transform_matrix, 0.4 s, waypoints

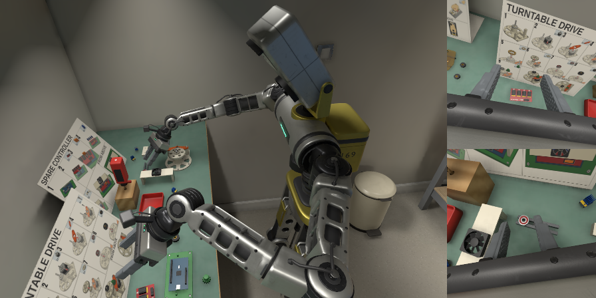R 646 -305 70, 62 33 -71, 47 -88 0, 40. L 557 356 327, 75 7 -66, 10 -100 0, 66. Base. Camera 330 731 902, -3 -79 -61, -100 8 -6
right matrix: 0.629 0.470 0.619 0.646 0.333 -0.882 0.332 -0.305 0.702 -0.002 -0.712 0.070; gripper: 0.040
left matrix: 0.655 0.095 0.749 0.557 0.059 -0.995 0.075 0.356 0.753 -0.005 -0.658 0.327; gripper: 0.066
base: 0.000 0.000 0.000

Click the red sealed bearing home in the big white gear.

right matrix: 0.626 0.468 0.623 0.669 0.333 -0.883 0.329 -0.293 0.705 0.002 -0.710 0.028
left matrix: 0.655 0.095 0.750 0.556 0.059 -0.995 0.074 0.356 0.753 -0.004 -0.658 0.327
